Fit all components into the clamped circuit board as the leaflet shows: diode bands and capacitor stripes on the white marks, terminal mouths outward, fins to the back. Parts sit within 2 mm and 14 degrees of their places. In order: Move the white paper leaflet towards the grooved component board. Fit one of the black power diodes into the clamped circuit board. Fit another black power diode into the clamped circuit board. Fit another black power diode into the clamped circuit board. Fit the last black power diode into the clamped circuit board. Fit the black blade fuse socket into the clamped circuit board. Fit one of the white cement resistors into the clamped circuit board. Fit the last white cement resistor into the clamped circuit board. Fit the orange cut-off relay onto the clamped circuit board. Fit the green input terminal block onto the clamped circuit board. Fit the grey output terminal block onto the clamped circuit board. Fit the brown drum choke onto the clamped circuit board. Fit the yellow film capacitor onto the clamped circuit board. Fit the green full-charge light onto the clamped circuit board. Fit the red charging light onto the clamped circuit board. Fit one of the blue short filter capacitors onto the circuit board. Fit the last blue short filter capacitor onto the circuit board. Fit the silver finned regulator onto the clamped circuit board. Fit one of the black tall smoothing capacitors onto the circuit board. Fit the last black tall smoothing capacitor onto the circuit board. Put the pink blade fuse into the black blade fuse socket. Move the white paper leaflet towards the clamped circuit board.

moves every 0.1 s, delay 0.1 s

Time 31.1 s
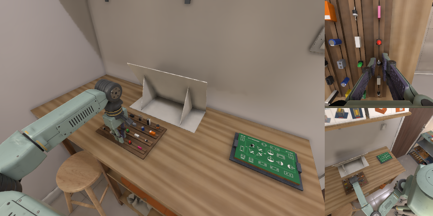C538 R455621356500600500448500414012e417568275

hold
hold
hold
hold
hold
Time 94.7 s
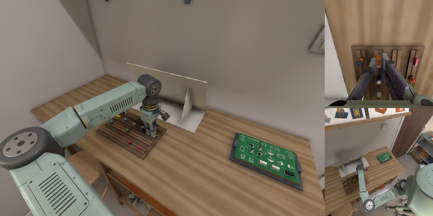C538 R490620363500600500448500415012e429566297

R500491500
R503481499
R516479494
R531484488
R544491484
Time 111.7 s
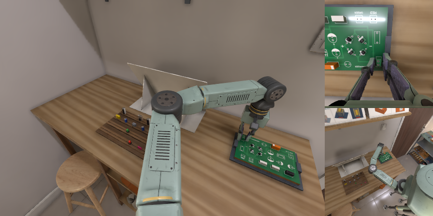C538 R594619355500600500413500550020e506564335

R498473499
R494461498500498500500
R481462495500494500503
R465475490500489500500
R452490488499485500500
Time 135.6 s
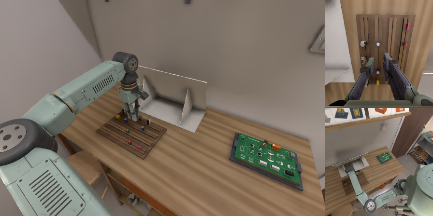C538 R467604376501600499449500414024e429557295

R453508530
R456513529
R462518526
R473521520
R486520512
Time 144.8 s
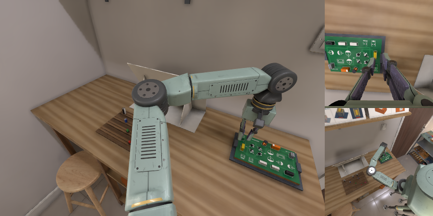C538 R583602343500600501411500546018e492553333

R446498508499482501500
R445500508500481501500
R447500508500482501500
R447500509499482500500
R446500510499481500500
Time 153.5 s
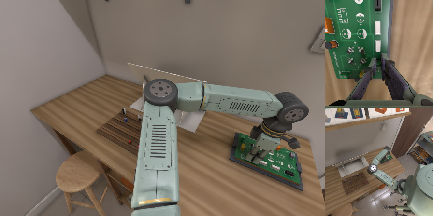C538 R591619329500600500450500413011e501554333

hold
R500502500500500500510
R500502500500500500509
hold
hold
R500495500
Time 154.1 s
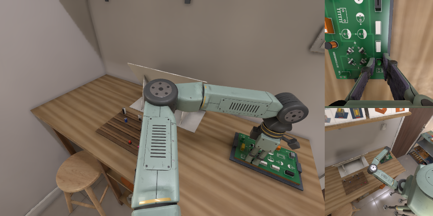C538 R591619329500600500450500413020e501554333

R499486500
R496473501
R491461502
R479463504
R462477506
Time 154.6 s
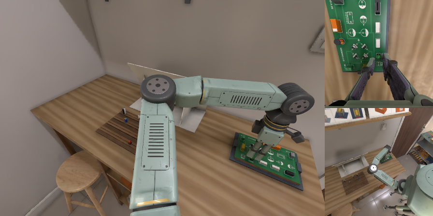C538 R589609330500600500450500413020e499549332

R450492508500500500503
R446499509
R446500509e449509489
R446500509e450510486
R445501510e451507481
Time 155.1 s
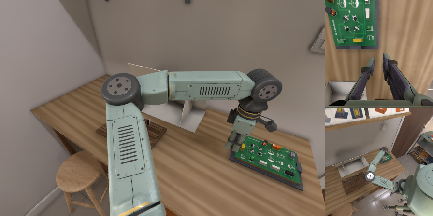C538 R568603333501600501450501413020e474548327

R446501509499501501500
R446500509
R446500509
R445501510500500501500
R445500510
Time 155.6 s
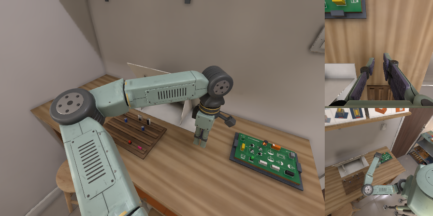C538 R536603338501600500449500414023e449552315

R445500509
R446500509
R446500509
R446500509500501501500e474494462
R445502509e477491461
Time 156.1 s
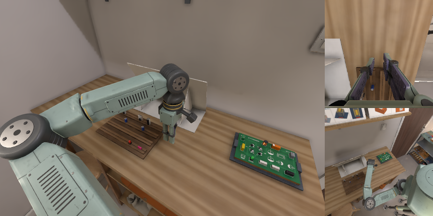C538 R508603343501600500449500414023e431558298

R445502509
R445506510
R447508509
R451513508
R458518507
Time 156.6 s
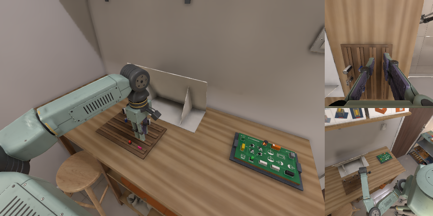C538 R479605348500600499448500414023e420559280

R471521505
R485519503
R496513501
hold
R500501500
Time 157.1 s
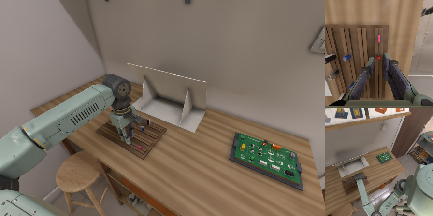C538 R466614350500600499448500414023e417565274

hold
hold
R500507500
R500513500
R500514500
R501511500
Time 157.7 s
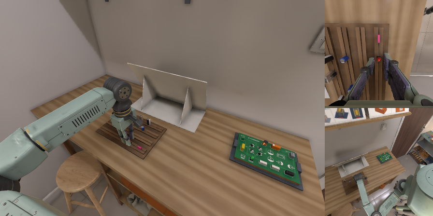C538 R465617350500600499448499414023e417566274

R500507500
R500504500
R500502500
R500501500
hold
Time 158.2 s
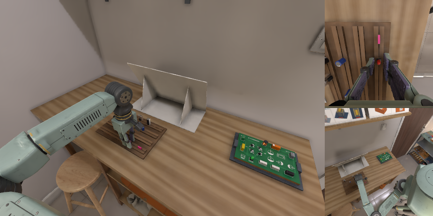C538 R466621350500600499448499414023e417568274

R500500500501500500477
hold
hold
hold
hold
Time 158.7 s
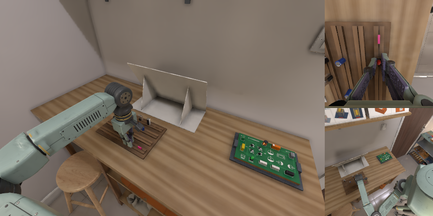C538 R466621350500600500448500414012e417568274

hold
hold
hold
R500489500
R503480500
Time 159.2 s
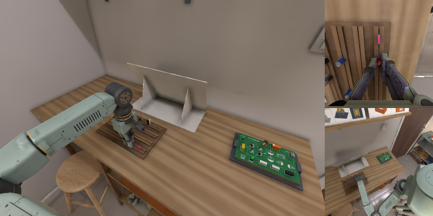C538 R466621350500600500448500414011e417568274

R519479498
R537486495
R550492493
R555496492
R556499492
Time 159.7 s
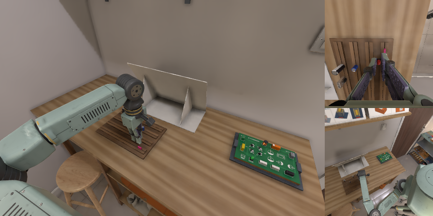C538 R479613348499600500448500414011e420562280

R557500491499500499500
R558500491
R557500492
R558500492500499499500
R557500492
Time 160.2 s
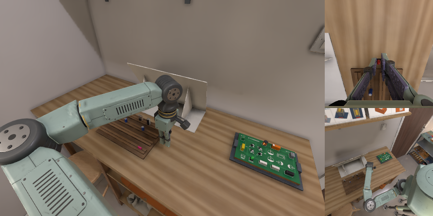C538 R509612344499600500448499414011e431558299

R558500492
R556500492
R557500491
R557500492
R558500492
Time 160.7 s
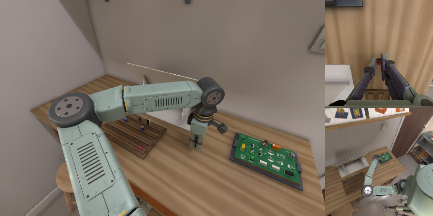C538 R539612339499600500449500414011e452554317

R558501492
R557501492500499499500
R557502492
R553503492
R545504494
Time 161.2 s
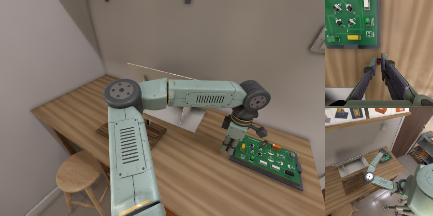C538 R569613335499600499450499413011e479552330

R532506496
R519508498
R507505499
R502502500
R500500500
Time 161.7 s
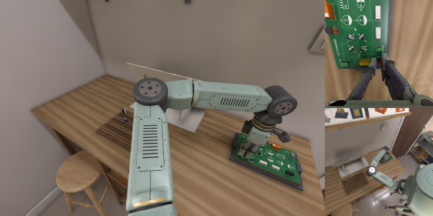C538 R584616333500600500450500413011e494553333

hold
hold
R500502500
R500505500
R500506500
R500505500
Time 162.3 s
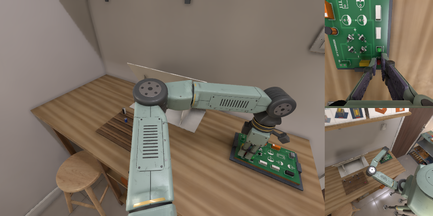C538 R584617333500600500450500413011e494553333

hold
hold
hold
R500502500
R500503500
R500504500
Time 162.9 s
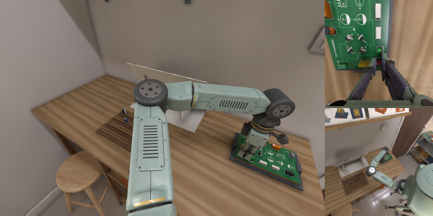C538 R584618333500600500450500413011e494554333

R500503500
hold
hold
R500502500500500500510
R500502500500500500506
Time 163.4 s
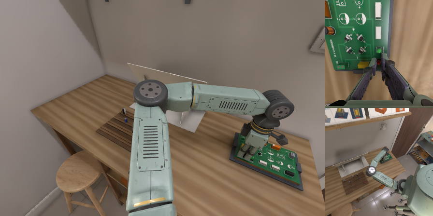C538 R584619333500600500450500413011e494554333

hold
hold
R500495500
R500485500
R495472502
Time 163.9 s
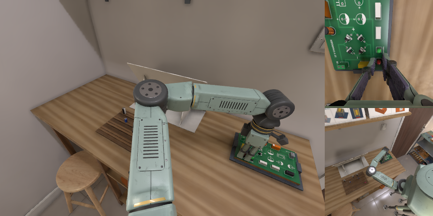C538 R584619333500600500450500413017e494554333

R487462504
R473466510
R459483515e462499493
R449496519500500501508
R445500520
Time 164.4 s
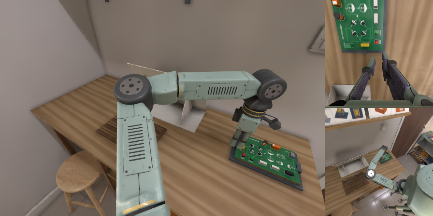C538 R571605338500600500450501413017e483549330

R445501519
R445500519499501500500
R444500520
R445501519
R445501520
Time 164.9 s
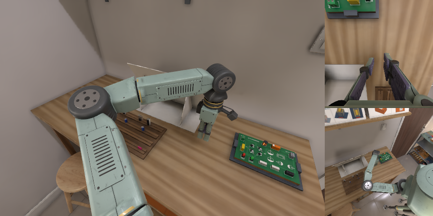C538 R542605348501600500449500414025e458552321

R447500519
R445500520501500501500
R446500519
R446500519
R445502520
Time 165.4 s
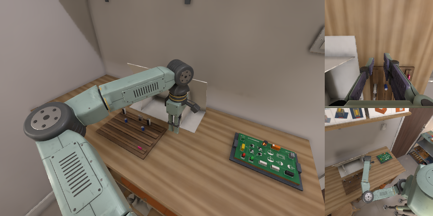C538 R513605358501600500449500414025e440556309

R445504520500501501500
R446506519
R450509518
R455514516
R467517512
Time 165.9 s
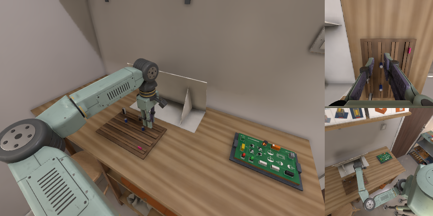C538 R485608368500600500448500415025e430560298

R482517507
R493513503
hold
hold
hold
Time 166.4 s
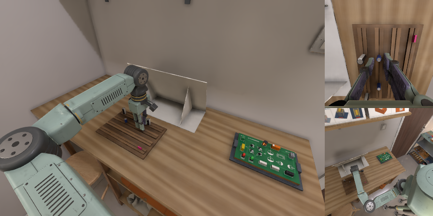C538 R478614371500600500448500415025e428564296

hold
hold
R500507500
R500513500
R500514500
R500510500
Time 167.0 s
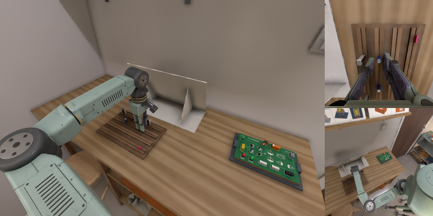C538 R478617371500600500448500415025e428565296

R500507500
R500504500
hold
hold
R500500500500500500475
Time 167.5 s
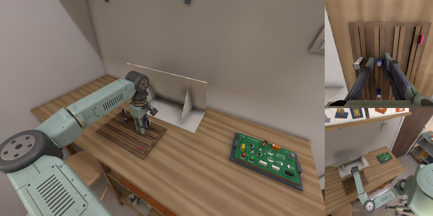C538 R478620371500600500448500415025e428567296

hold
hold
hold
hold
hold
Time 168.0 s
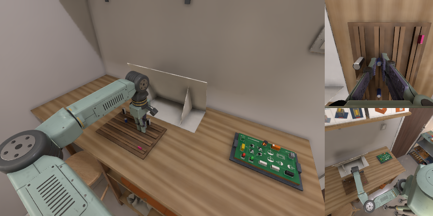C538 R478620371500600500448500415012e428567296

hold
hold
hold
hold
R500489500
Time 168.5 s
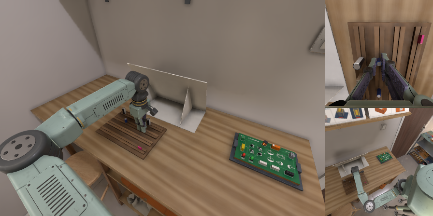C538 R478620371500600500448500415011e428567296

R503479499
R517473494
R533476489
R545483485
R552490483
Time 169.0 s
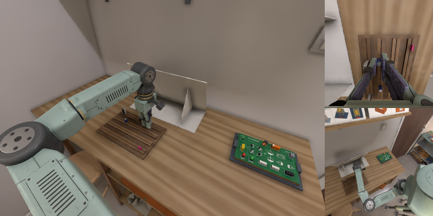C538 R487610368500600500448500414011e430562298

R555495482
R556498481
R554499481
R554500482
R556500482
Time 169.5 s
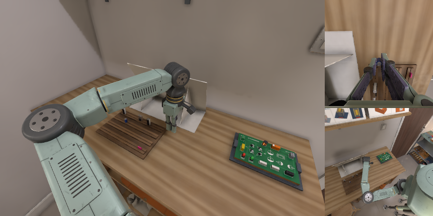C538 R516608358499600500448500414011e439557308

R556500481499499499500
R555500481e533498524
R554500482e535499523
R555500482
R554500482
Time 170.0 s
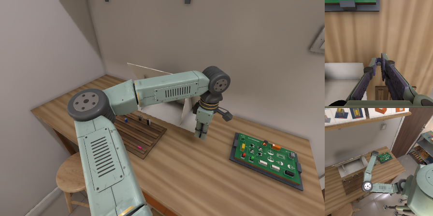C538 R542607349499600500449499414011e457555321

R554500481
R554500481
R556500481
R554500482
R554500482
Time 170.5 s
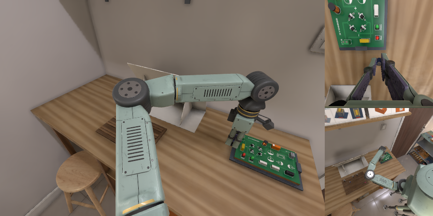C538 R571607339499600500449499414011e482552330

R555500482500499499500
R555500482
R554502481
R554503481
R553505482
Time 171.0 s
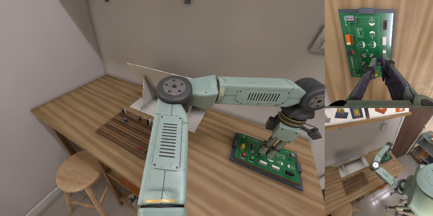C538 R600608330499600499450499414011e510551332

R550509484
R543512486
R528514491
R515514495
R505509499
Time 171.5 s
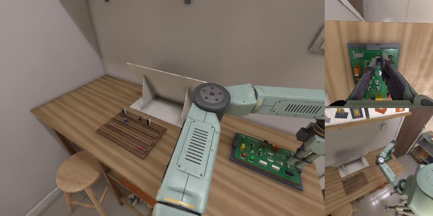C538 R624613321499600500450499414011e533554328

R501503500
hold
hold
R500502501
R500505501
R500506500
